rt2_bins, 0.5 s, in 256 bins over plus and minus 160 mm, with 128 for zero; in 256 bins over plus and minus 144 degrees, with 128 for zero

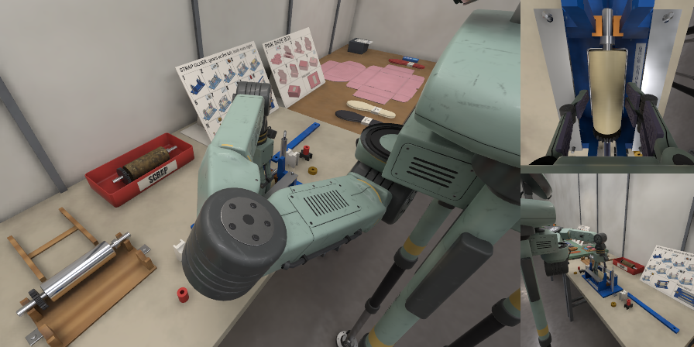R 519 30 886, 0 0 -100, -100 1 0, 60. Base. Camera 195 463 1385, 44 -62 -65, -81 -59 3

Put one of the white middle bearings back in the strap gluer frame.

0 150 173 180 128 128 149 175 128 128 128
